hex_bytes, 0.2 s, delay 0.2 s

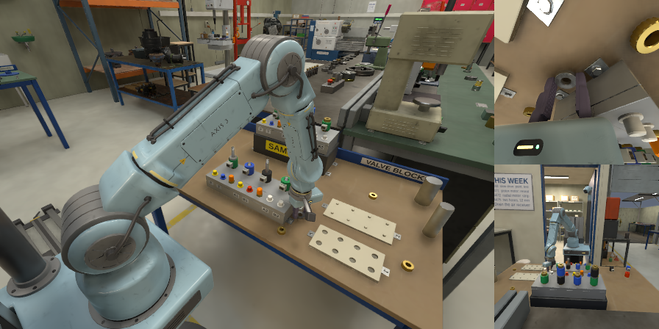R 168 558 540, 0 100 1, -94 0 -35, 31. Base. Camera 572, 0 55 84, 100 0 0

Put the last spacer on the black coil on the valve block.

7D9811646800800800FDA800800800
